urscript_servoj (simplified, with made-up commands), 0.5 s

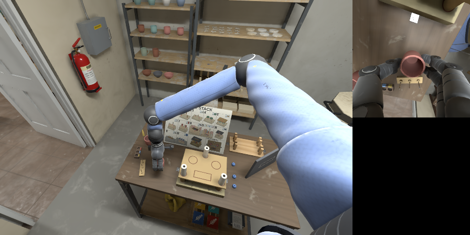R joints 85 24 -116 106 -64 -12 7, 643 -52 80, 0 0 -100, -96 27 0, 42, tips 0 -32 176, 15 32 178, -15 32 178. Torso joints 904. Base. Camera 139 -25 905, 71 -18 -69, -25 -97 0
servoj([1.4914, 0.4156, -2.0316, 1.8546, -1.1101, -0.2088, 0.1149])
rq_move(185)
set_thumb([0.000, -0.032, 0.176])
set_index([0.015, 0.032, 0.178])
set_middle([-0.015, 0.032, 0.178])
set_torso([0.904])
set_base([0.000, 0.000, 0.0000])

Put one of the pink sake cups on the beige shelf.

servoj([1.5962, 0.5948, -2.0336, 2.0103, -1.1543, -0.1646, 0.0826])
rq_move(210)
set_thumb([0.000, -0.014, 0.170])
set_index([0.015, 0.017, 0.174])
set_middle([-0.015, 0.016, 0.174])
set_base([0.000, 0.000, 0.0005])
